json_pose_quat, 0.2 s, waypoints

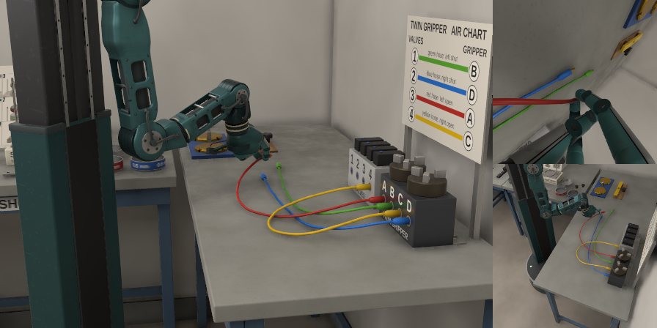R 217 384 74, 5 79 -61, 4 60 80, 21, tips 0 35 135, 9 5 158, -9 5 158. Base. Camera 909 -1158 526, -41 87 -27, 90 43 -1
{"arm": {"position": [0.217, 0.384, 0.074], "rotation": [0.012, 0.031, 0.895, 0.444], "gripper": 0.021, "thumb": [0.000, 0.035, 0.135], "index": [0.009, 0.005, 0.158], "middle": [-0.009, 0.005, 0.158]}, "base": [0.000, 0.000, 0.000]}

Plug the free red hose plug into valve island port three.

{"arm": {"position": [0.263, 0.360, 0.078], "rotation": [0.050, 0.107, 0.889, 0.442], "gripper": 0.006, "thumb": [0.000, 0.036, 0.135], "index": [-0.003, -0.002, 0.151], "middle": [0.003, -0.002, 0.152]}}
